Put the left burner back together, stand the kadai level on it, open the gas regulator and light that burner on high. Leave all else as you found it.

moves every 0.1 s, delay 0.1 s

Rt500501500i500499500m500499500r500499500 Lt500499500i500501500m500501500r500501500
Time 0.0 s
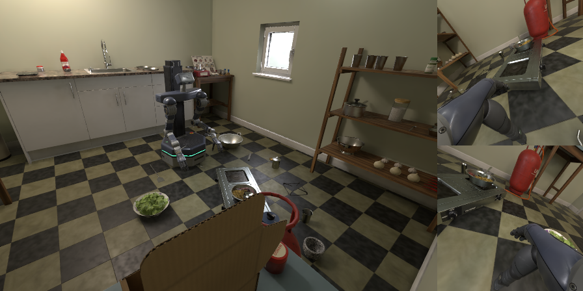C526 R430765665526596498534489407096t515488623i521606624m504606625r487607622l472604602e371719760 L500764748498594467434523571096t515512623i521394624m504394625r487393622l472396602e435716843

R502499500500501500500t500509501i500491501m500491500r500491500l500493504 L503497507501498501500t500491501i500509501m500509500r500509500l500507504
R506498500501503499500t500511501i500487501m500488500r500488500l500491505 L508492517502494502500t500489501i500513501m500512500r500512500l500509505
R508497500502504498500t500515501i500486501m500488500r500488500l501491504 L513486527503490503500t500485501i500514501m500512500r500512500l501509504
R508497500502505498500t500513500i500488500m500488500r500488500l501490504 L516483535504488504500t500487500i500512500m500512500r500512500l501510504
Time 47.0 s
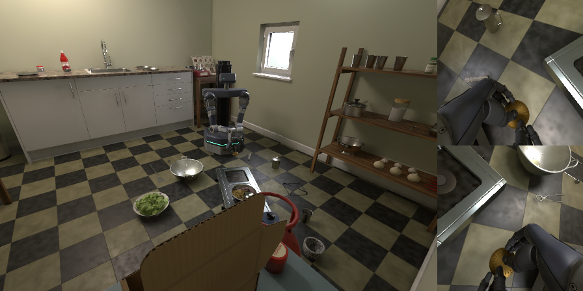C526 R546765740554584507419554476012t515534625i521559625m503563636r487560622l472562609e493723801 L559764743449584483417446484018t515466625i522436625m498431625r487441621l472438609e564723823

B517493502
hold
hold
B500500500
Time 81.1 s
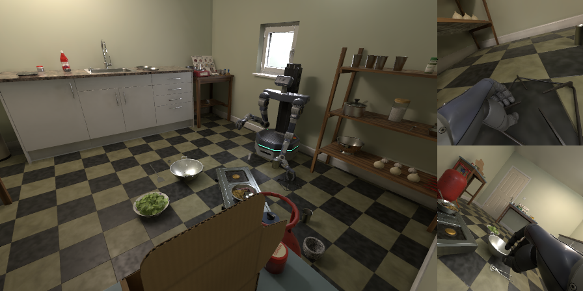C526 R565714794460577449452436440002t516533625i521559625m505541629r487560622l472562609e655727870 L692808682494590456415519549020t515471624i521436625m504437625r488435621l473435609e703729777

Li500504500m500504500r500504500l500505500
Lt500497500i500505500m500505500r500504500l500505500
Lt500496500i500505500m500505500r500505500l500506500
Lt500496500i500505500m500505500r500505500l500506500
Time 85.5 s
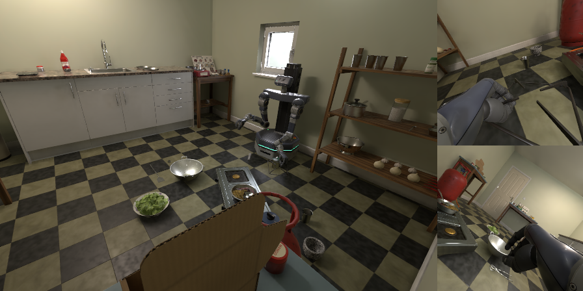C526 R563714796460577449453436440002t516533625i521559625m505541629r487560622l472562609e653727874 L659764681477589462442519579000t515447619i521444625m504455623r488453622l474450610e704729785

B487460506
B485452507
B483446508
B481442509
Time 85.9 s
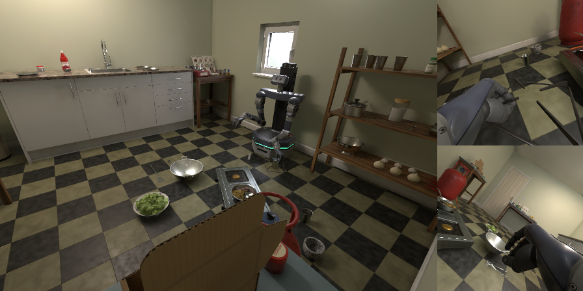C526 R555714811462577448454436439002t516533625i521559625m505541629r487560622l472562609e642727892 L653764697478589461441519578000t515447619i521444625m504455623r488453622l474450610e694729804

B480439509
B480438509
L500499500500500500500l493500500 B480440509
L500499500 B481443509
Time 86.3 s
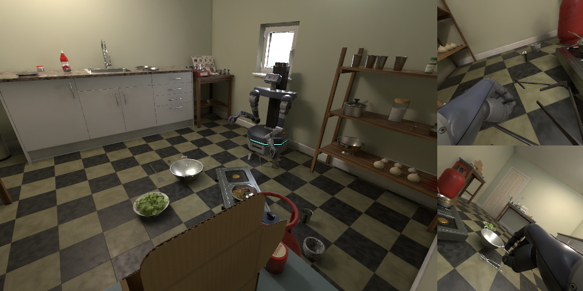C526 R541714832463577447455436438002t516533625i521559625m505541629r487560622l472562609e626727916 L643764721479589460438519576000t515447619i521444625m504455623r488453622l474450610e681729829

B483447508
B485453507
B487461506
B490470505
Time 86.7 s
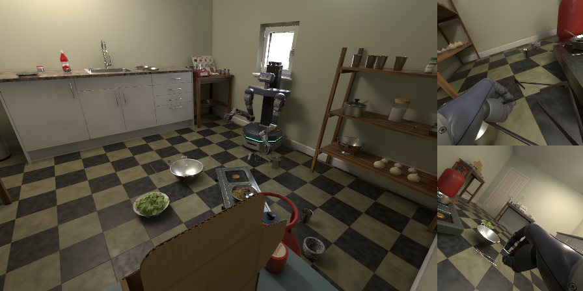C526 R530715849464577446457436437002t516533625i521559625m505541629r487560622l472562609e614727934 L634764741480590460437519575000t515447619i521444625m504455623r488453622l474450609e671729848

Ll492500500 B494480503
B497490501
B501495502
B507492505
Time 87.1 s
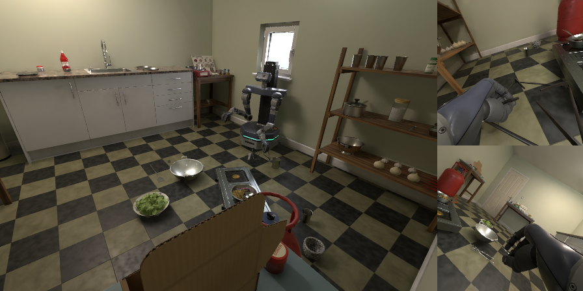C526 R526714855465577446458436436002t516533625i521559625m505541629r487560622l472562609e610727938 L631764748481590460436519574000t515447619i521444625m504455623r488453622l474450609e667729854

B514483510
B520474515
B525467519
B530462522
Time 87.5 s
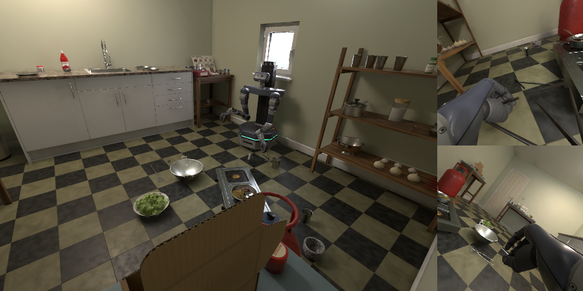C526 R517714850467577445460436435002t516533625i521559625m505541629r487560622l472562609e595727937 L626764747482590459433519572000t515447619i521444625m504455623r488453622l474450609e656729854

B534457525
B538453528
Ll491500500 B540450530
B541449530
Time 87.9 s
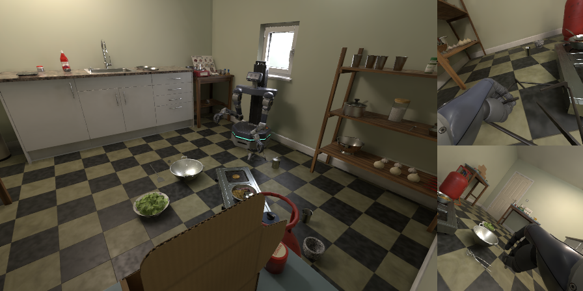C526 R497714839471577442465436432002t516533625i521559625m505541629r487560622l472562609e567727932 L613764745485590458428519566000t515447619i521444625m504455623r488453622l474450609e635729855

B541449530
Li497527485 B540450530
B538452528
B535456526
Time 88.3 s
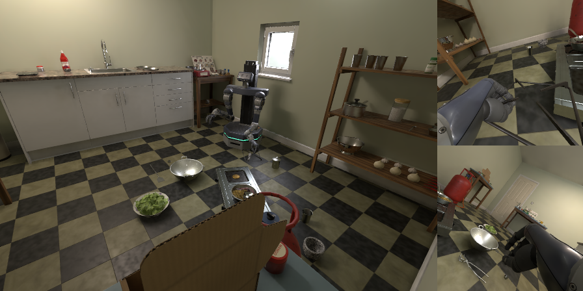C526 R475715825477577440472436429002t516533625i521559625m505541629r487560622l472562609e536727924 L600764742489590457422519559000t515447619i522445625m504455623r488453622l473449609e611729853

Li497526486 B531461523
B526467520
B520474515
B514482511
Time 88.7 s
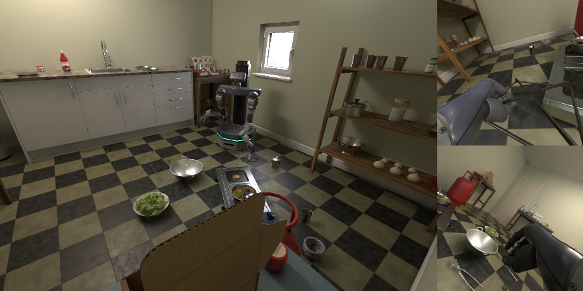C526 R460715814481577439477436427002t516533625i521559625m505541629r487560622l472562609e516727917 L590764739492590456418519554000t515447619i522445625m504455623r488453622l473449609e595729851

Li497527486l492501500 B508490506
B504496503
B506496502
B513492505
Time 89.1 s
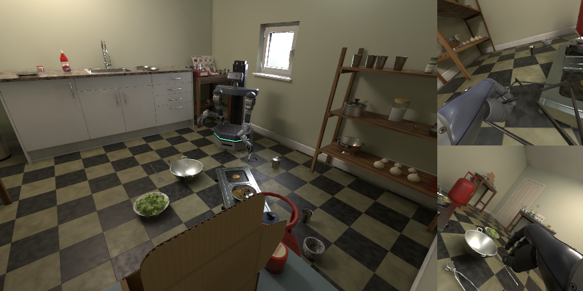C526 R457714810482576438478436427002t516533625i521559625m505541629r487560622l472562609e512727914 L588764738493590456417519553000t515446619i522445625m504455623r488453622l473449609e592729850

B522487508
B530482511
B537477513
Ll493501500 B542474515
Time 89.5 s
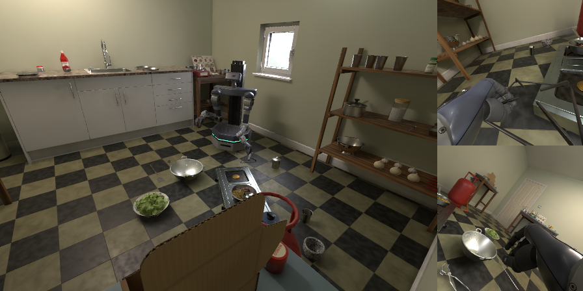C526 R449714800484576438480436426002t516533625i521559625m505541629r487560622l472562609e500727904 L582764731494590456416519550000t515446619i522445625m504455623r488453622l473449609e581729842

B547472517
B552469519
B556467520
B557466521
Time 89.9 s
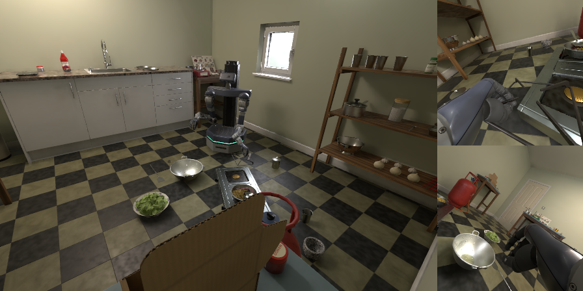C526 R434714778487577437484436425002t516533625i521559625m505541629r487560622l472562609e478727884 L571764717496590456413519546000t515446619i522445625m504455623r488453622l473449609e564729827

B558466521
B557466521
B556467520
B553468519
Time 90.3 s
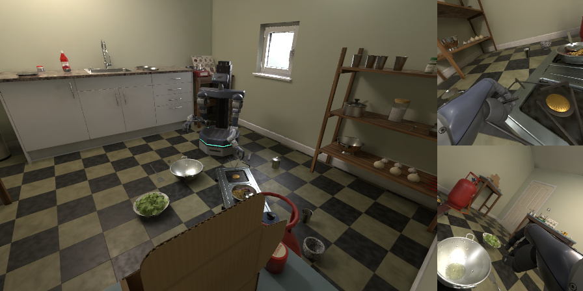C526 R419715752491577436489436424002t516533625i521559625m505541629r487560622l472562609e456727861 L559764700499590456410519540000t515446619i522445625m504455623r488453622l473449609e545729809

B550470518
B545473516
B539477514
B532481512
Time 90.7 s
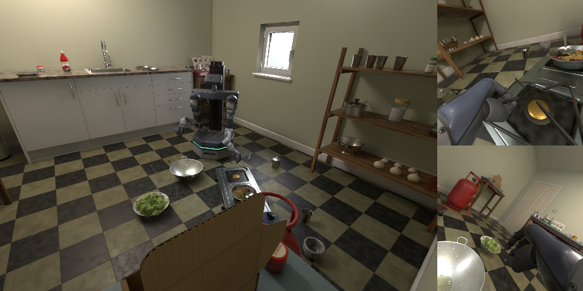C526 R407715729495577436493436424002t516533625i521559625m505541629r487560622l472562609e439727841 L550764685502590456408519535000t515446619i522445625m504455623r488453622l473449609e531729794

B525485510
Li496527485 B518489507
B510494503
hold
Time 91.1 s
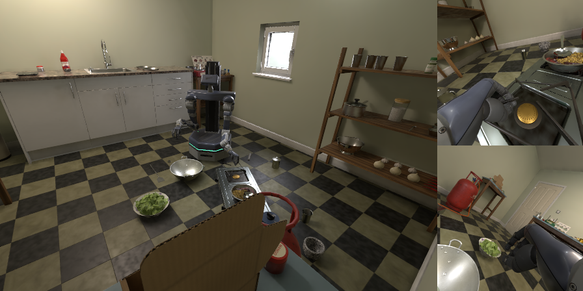C526 R402715718496577436495436424002t516533625i521559625m505541629r487560622l472562609e433727833 L546764678503590456407519533000t515446619i522445625m504455623r488453622l473449609e525729788

hold
hold
Ll493501500
hold
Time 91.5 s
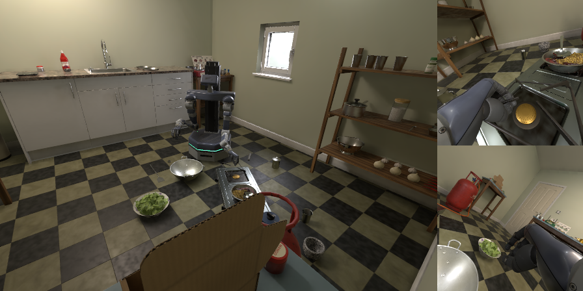C526 R402714718496577436495436424002t516533625i521559625m505541629r487560622l472562609e433727833 L546764678503590456407519533000t515446619i522445625m504455623r488453622l473449609e525729788

hold
L504502500499503499500
L508506500498506498500l494501500
L511510501497508497500
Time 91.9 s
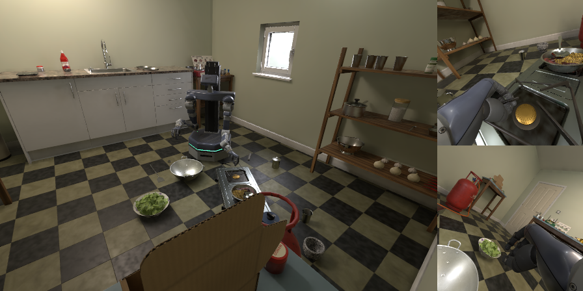C526 R402714718496577436495436424002t516533625i521559625m505541629r487560622l472562609e433727833 L548766677502589455409521537000t515446619i523445625m504455623r488453622l473449609e526729789

L513511501496510496500
L515511500496511496500
L515512499496512496500
L515514500496512496500
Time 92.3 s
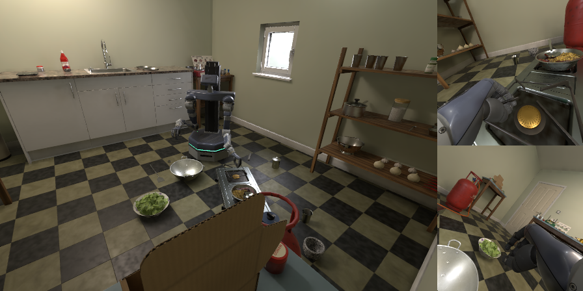C526 R402714718496577436495436424002t516533625i521559625m505541629r487560622l472562609e433727833 L554771677500587450418528550000t515446619i523445625m504455623r488453622l473450609e528730794

L514514500496511496500
L510517500497507497500
L505520500498504498500
L503518500
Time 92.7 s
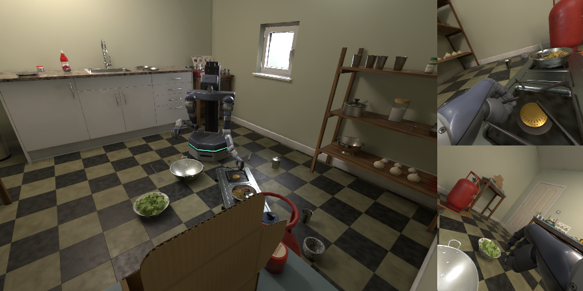C526 R402714718496577436495436424002t516533625i521559625m505541629r487560622l472562609e433727833 L558780676498585447426534558000t515446619i523445625m504455623r488453622l473450609e528730795

L501514500
L500512500
L499511500
L500506500
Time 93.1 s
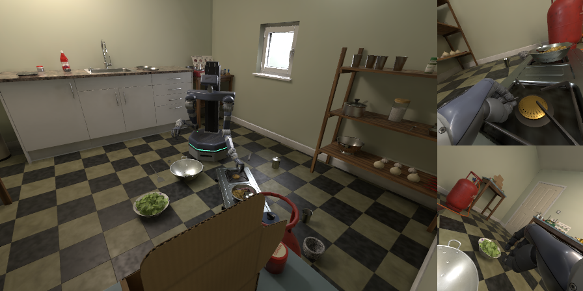C526 R402714718496577436495436424002t516533625i521559625m505541629r487560622l472562609e433727833 L558786676498585447427534559000t515446619i523445625m504455623r488453622l473450609e528730793

Li496527485
L500499501
hold
hold
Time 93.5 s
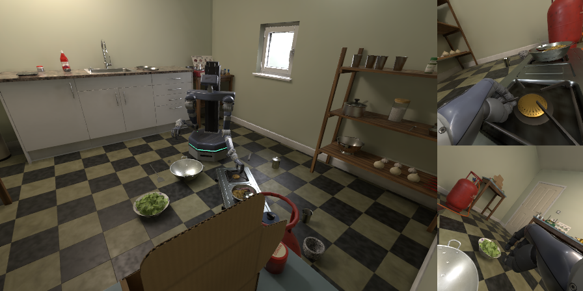C526 R402714718496577436495436424002t516533625i521559625m505541629r487560622l472562609e433727833 L558787676498585447427535558000t515446619i522445625m504455623r488453622l473450609e527730792

hold
hold
hold
hold
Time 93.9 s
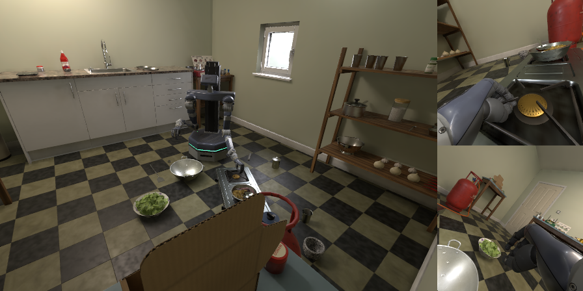C526 R402714718496577436495436424002t516533625i521559625m505541629r487560622l472562609e433727833 L558787676498585447427535558000t515446619i522445625m504455623r488453622l473450609e527730793

hold
hold
Li497528484l494500501
Lr500501500
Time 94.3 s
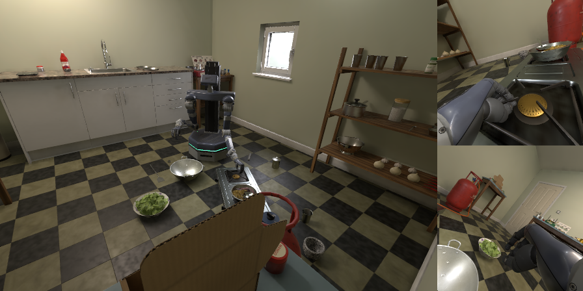C526 R402714718496577436495436424002t516533625i521559625m505541629r487560622l472562609e433727833 L558787676498585447427535558000t515446619i522445625m504455623r488453622l473450609e527730793

Li497528484
Ll496501500
hold
Ll497501500
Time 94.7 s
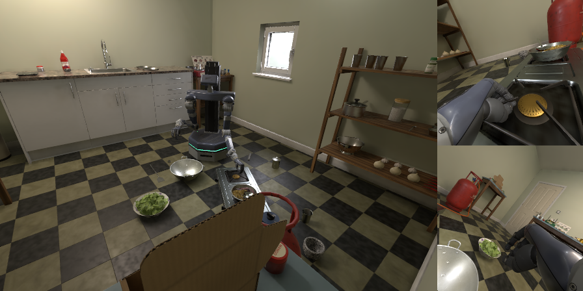C526 R402714718496577436495436424002t516533625i521559625m505541629r487560622l472562609e433727833 L558787676498585447427535558000t515446619i522445625m504455623r488453622l472450610e527730793

hold
hold
hold
Lt505476484i498522489m501507496
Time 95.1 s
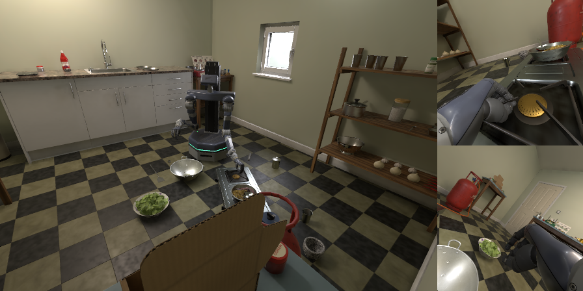C526 R402714718496577436495436424002t516533625i521559625m505541629r487560622l472562609e433727833 L558787676498585447427535558000t515446619i522445625m504455623r488453622l472451610e527730793

Lt502491496i499508497m500502499l499500500
Lt500501500i500499500m500499500r500499500l500499500
Lt500502500i500498500m500498500r500497500l499498500
Lt500503500i500498500m500496500r500496500l500498500
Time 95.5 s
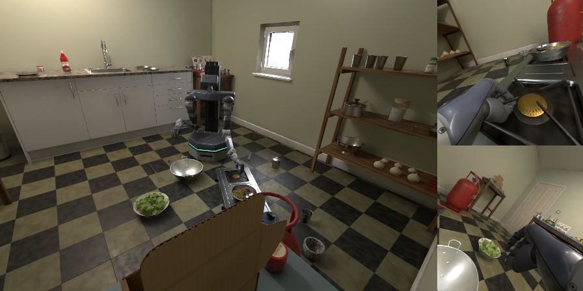C526 R402714718496577436495436424002t516533625i521559625m505541629r487560622l472562609e433727833 L558787676498585447427534558000t515448619i522441626m504454623r488453622l473450610e528730793

Lt499504500i500498499m500495500r500495500l498493501
Lt499519504i500490500m499484502r500484500l499481500
Lt499522505i499493500r500487500l500478499
L500499500t499520505m500488502l501489499
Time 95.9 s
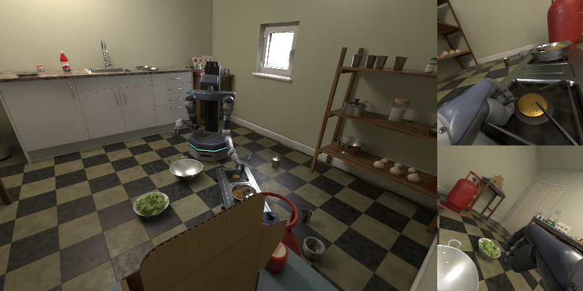C526 R402714718496577436495436424002t516533625i521559625m505541629r487560622l472562609e433727833 L558787677498585447426534558009t515461622i522434626m503441624r488439622l471434610e528730793

Lt500512503m501491501r500493500l501496499
hold
hold
hold
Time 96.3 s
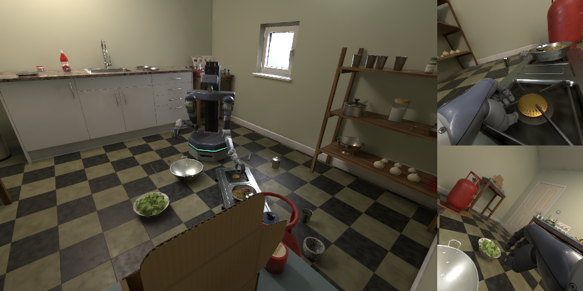C526 R402714718496577436495436424002t516533625i521559625m505541629r487560622l472562609e433727833 L558787676498585447426535558025t515473624i521433626m504433625r488433622l472430609e528730793

Lt500501500
hold
hold
hold
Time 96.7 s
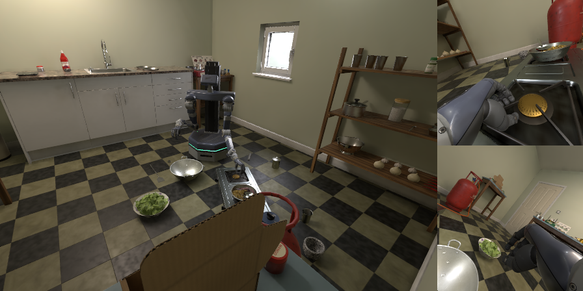C526 R402714718496577436495436424002t516533625i521559625m505541629r487560622l472562609e433727833 L558787677498585447426535558025t515473624i521433626m504432625r488432622l472430609e528730793

Lt500501500
L500497500
L500492500
L500486500
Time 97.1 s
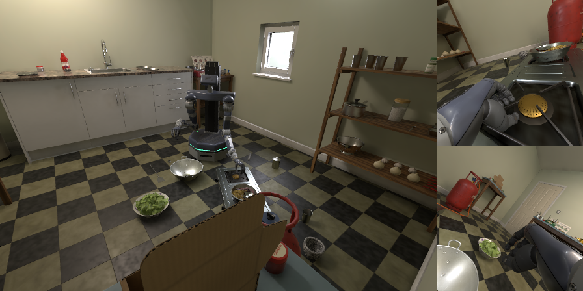C526 R402714718496577436495436424002t516533625i521559625m505541629r487560622l472562609e433727833 L558785677498585447426534558026t515474624i521433626m504432625r488432622l472430609e528730793

L500482500
L501478500501501501500
L503473502502501502500
L506468504503501503500
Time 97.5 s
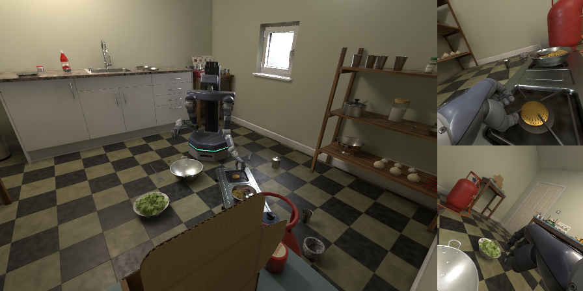C526 R402714718496577436495436424002t516533625i521559625m505541629r487560622l472562609e433727833 L559776677496585448426533559026t515474624i521433626m504432625r488432622l472430609e528730796

L509464505506502505500
L509463505507504506500
L507467504505504506500
L505476503504503504500
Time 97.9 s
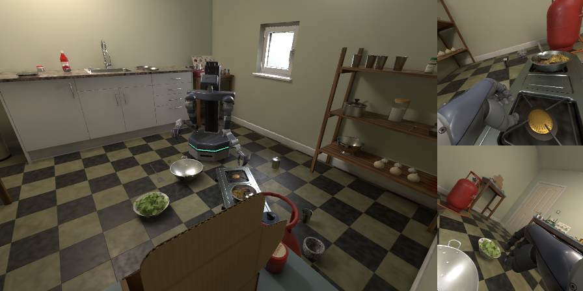C526 R402714718496576436495436424002t516533625i521559625m505541629r487560622l472562609e433727833 L562761679487589456427521564026t515474624i521433626m504432625r488432622l472430609e528730794

L502489502
hold
hold
hold
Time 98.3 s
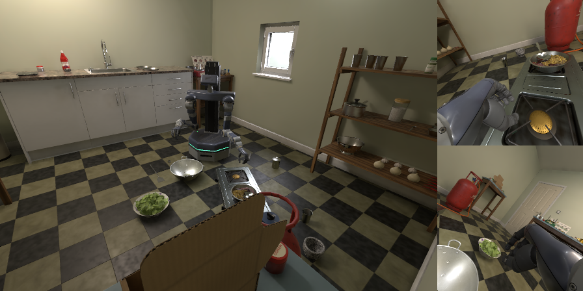C526 R402714718496577436495436424002t516533625i521559625m505541629r487560622l472562609e433727833 L563758680485590458427519566026t515474624i521433626m504432625r488432622l472430609e528730793

hold
hold
hold
hold
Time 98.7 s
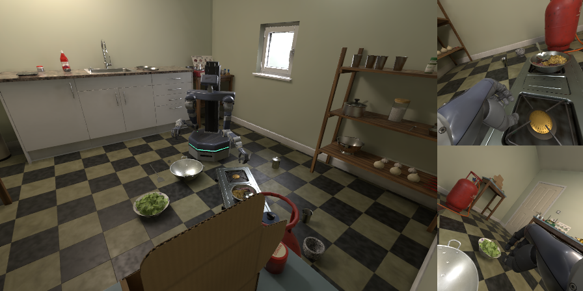C526 R402714718496577436495436424002t516533625i521559625m505541629r487560622l472562609e433727833 L563758680485590458427519566026t515474624i521433626m504432625r488432622l472430609e528730793

hold
hold
hold
hold
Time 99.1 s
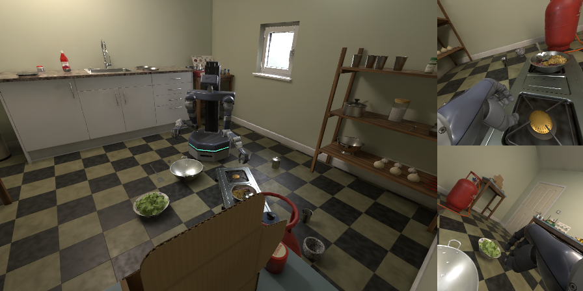C526 R402714718496577436495436424002t516533625i521559625m505541629r487560622l472562609e433727833 L563758680485590458427519566026t515474624i521433626m504432625r488432622l472430609e528730793

hold
hold
hold
hold
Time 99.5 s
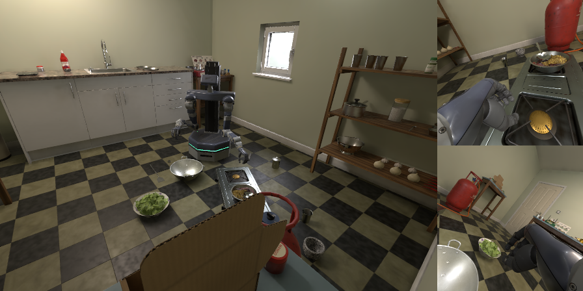C526 R402714718496577436495436424002t516533625i521559625m505541629r487560622l472562609e433727833 L563758680485590458427519566026t515474624i521433626m504432625r488432622l472430609e528730793

hold
hold
hold
hold
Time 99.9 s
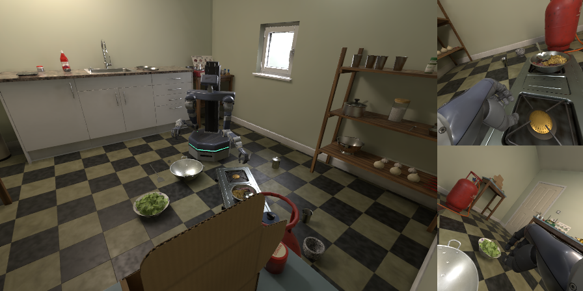C526 R402714718496577436495436424002t516533625i521559625m505541629r487560622l472562609e433727833 L563758680485590458427519566026t515474624i521433626m504432625r488432622l472430609e528730793

hold
hold
hold
hold
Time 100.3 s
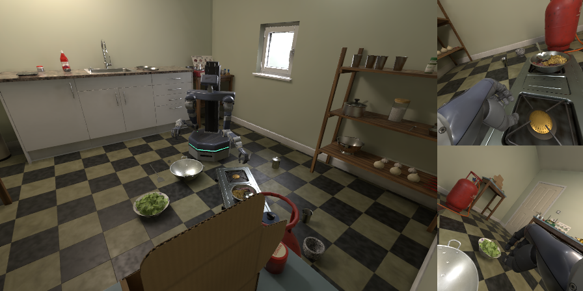C526 R402714718496577436495436424002t516533625i521559625m505541629r487560622l472562609e433727833 L563758680485590458427519566026t515474624i521433626m504432625r488432622l472430609e528730793

hold
hold
hold
hold
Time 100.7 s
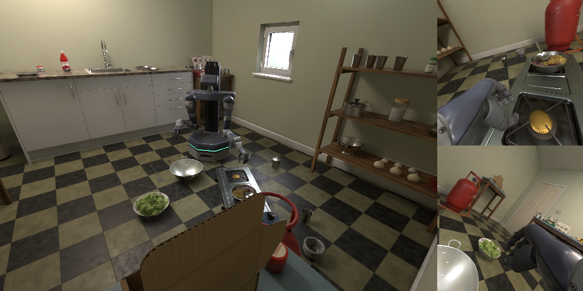C526 R402714718496577436495436424002t516533625i521559625m505541629r487560622l472562609e433727833 L563758680485590458427519566026t515474624i521433626m504432625r488432622l472430609e528730793

hold
hold
hold
hold
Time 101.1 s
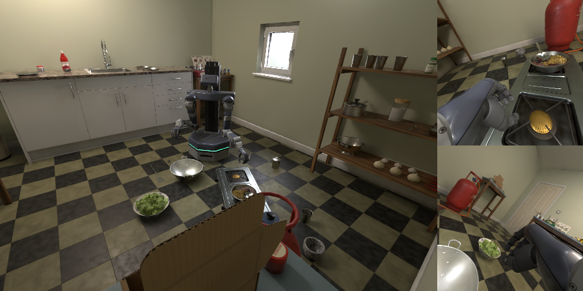C526 R402714718496577436495436424002t516533625i521559625m505541629r487560622l472562609e433727833 L563758680485590458427519566026t515474624i521433626m504432625r488432622l472430609e528730793

hold
hold
hold
hold
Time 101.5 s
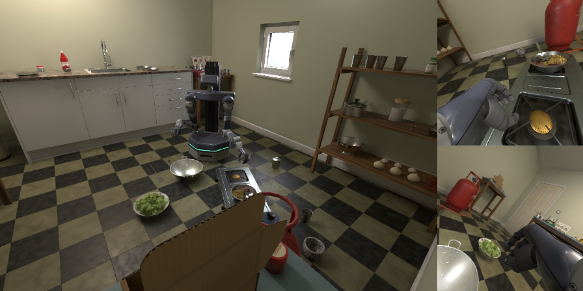C526 R402714718496577436495436424002t516533625i521559625m505541629r487560622l472562609e433727833 L563758680485590458427519566026t515474624i521433626m504432625r488432622l472430609e528730793

hold
hold
hold
hold
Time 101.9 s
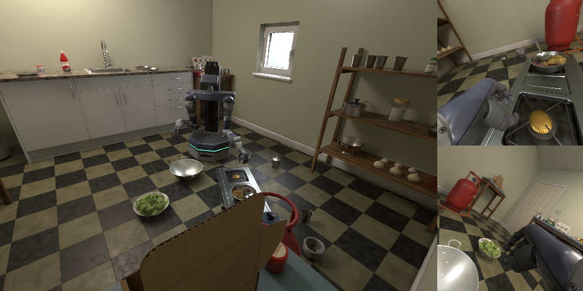C526 R402714718496577436495436424002t516533625i521559625m505541629r487560622l472562609e433727833 L563758680485590458427519566026t515474624i521433626m504432625r488432622l472430609e528730793

hold
hold
hold
hold
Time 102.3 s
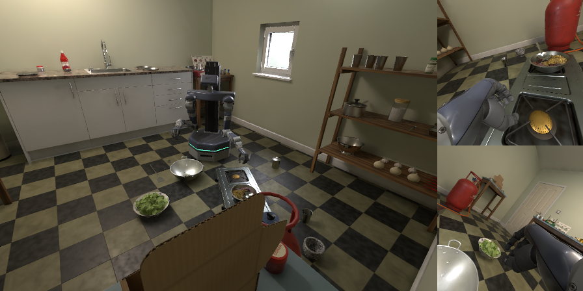C526 R402714718496577436495436424002t516533625i521559625m505541629r487560622l472562609e433727833 L563758680485590458427519566026t515474624i521433626m504432625r488432622l472430609e528730793

hold
hold
hold
hold
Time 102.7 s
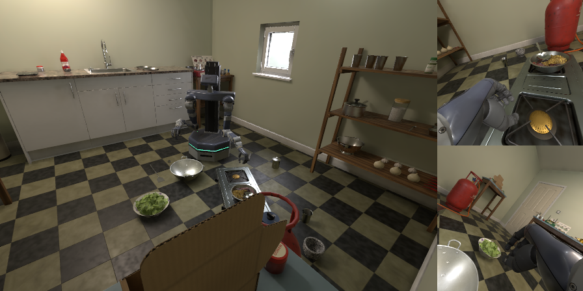C526 R402714718496577436495436424002t516533625i521559625m505541629r487560622l472562609e433727833 L563758680485590458427519566026t515474624i521433626m504432625r488432622l472430609e528730793

hold
hold
hold
hold
